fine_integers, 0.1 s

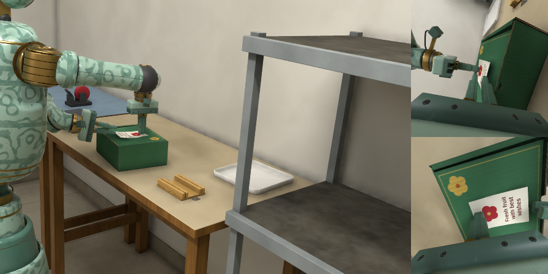R 542 -88 908, -1 0 -100, -96 28 1, 0. L 432 -56 922, 88 -42 -20, -20 4 -98, 10. Base. Camera -592 -1501 1472, 69 65 -30, 70 -71 8
54237,-8825,90839,18860,-25034,-65,0,43161,-5574,92164,-11249,16910,-14225,1018,0,0,0

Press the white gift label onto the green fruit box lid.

54288,-8834,90585,18857,-25022,-67,46,42651,-5339,92213,-11264,16882,-14252,1018,14,-4,-1
